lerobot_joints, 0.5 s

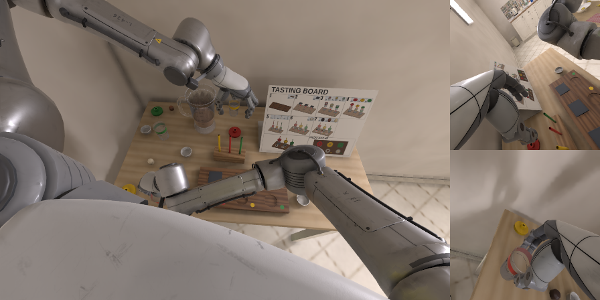R joints 60 -10 -102 98 27 -54 47, 223 331 79, 0 0 -100, 0 100 0, 48, tips 13 18 134, 25 83 135, 7 82 135, -11 44 69. L joints 96 73 -108 136 75 -25 16, 505 141 304, 0 0 -100, -32 95 0, 67, tips 12 -9 134, 26 -93 135, 7 -93 135, -11 -43 72. Torso joints 923. Base. Head 21 58. Camera 120 28 726, 49 18 -85, 35 -94 0
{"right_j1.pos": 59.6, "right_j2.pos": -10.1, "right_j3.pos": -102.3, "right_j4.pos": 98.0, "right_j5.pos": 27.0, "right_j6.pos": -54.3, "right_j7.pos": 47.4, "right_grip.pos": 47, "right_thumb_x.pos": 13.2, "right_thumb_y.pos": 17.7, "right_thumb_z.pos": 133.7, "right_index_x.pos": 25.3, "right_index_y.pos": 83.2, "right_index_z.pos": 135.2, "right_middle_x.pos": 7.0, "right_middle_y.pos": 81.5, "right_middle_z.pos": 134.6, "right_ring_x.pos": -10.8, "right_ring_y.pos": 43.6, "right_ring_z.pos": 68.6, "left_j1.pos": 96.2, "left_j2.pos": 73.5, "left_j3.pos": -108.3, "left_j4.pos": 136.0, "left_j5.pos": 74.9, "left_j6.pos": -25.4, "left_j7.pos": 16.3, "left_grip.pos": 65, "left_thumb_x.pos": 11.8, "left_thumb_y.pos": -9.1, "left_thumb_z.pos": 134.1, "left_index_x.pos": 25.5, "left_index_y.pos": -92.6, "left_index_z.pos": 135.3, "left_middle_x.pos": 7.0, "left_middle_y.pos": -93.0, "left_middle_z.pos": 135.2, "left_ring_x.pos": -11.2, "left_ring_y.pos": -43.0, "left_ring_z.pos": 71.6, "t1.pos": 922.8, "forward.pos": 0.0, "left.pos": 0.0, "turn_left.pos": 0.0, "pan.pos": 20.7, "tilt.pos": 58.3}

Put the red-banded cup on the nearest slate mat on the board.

{"right_j1.pos": 65.1, "right_j2.pos": -3.3, "right_j3.pos": -97.3, "right_j4.pos": 108.3, "right_j5.pos": 31.2, "right_j6.pos": -57.7, "right_j7.pos": 47.7, "right_grip.pos": 32, "right_thumb_x.pos": 13.2, "right_thumb_y.pos": 28.7, "right_thumb_z.pos": 132.7, "right_index_x.pos": 24.6, "right_index_y.pos": 75.8, "right_index_z.pos": 135.0, "right_middle_x.pos": 6.9, "right_middle_y.pos": 75.5, "right_middle_z.pos": 133.6, "right_ring_x.pos": -10.8, "right_ring_y.pos": 44.6, "right_ring_z.pos": 62.6, "left_j1.pos": 96.1, "left_j2.pos": 73.3, "left_j3.pos": -108.2, "left_j4.pos": 136.0, "left_j5.pos": 74.7, "left_j6.pos": -25.5, "left_j7.pos": 16.5, "left_grip.pos": 65, "left_thumb_x.pos": 11.5, "left_thumb_y.pos": -8.3, "left_thumb_z.pos": 133.5, "left_index_x.pos": 25.7, "left_index_y.pos": -93.1, "left_index_z.pos": 135.2, "left_middle_x.pos": 7.1, "left_middle_y.pos": -93.2, "left_middle_z.pos": 135.3, "left_ring_x.pos": -10.7, "left_ring_y.pos": -42.8, "left_ring_z.pos": 70.9, "t1.pos": 923.6, "forward.pos": 0.2, "left.pos": -0.1, "turn_left.pos": 0.0, "pan.pos": 20.6, "tilt.pos": 58.1}
